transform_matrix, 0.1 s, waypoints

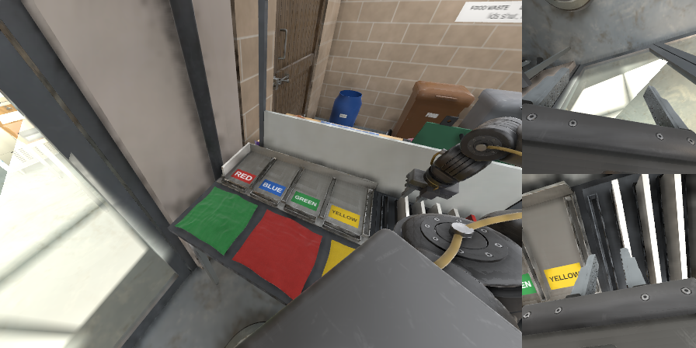R 179 -706 167, 15 -26 -95, -87 -49 0, 34. L 355 436 335, 0 0 -100, 0 100 0, 110. Base. Head -32 43. Camera 121 -43 643, 62 -38 -68, -52 -85 0
right matrix: 0.465 -0.873 0.145 0.179 -0.833 -0.487 -0.261 -0.706 0.299 0.000 -0.954 0.167; gripper: 0.034
left matrix: -1.000 -0.001 0.000 0.355 -0.001 1.000 0.000 0.436 0.000 0.000 -1.000 0.335; gripper: 0.110
base: 0.000 0.000 0.000
head: -0.551 0.749

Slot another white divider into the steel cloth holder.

right matrix: 0.463 -0.874 0.147 0.154 -0.834 -0.486 -0.262 -0.727 0.301 -0.002 -0.954 0.101
head: -0.549 0.749
